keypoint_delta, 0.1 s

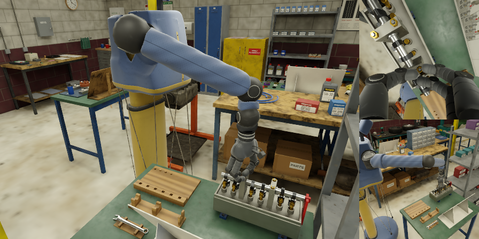R 238 586 744, 1 100 0, -86 1 -51, 1, tips 0 -13 159, 15 15 160, -15 6 157. Camera 763, -1 41 91, 100 2 0

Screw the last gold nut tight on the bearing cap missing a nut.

R503501501497500490501500509t500508495i500491496m500499499
